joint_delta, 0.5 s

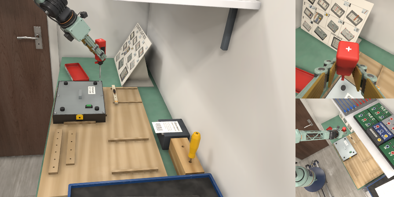R joints -2 23 109 60 20 -79, 897 137 221, 57 32 -76, 49 -87 -1, 41. Torso joints 31. Base. Camera 834 -1203 739, 22 84 -49, 98 -19 10

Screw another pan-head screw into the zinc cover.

R499510505524491472491 B500500500
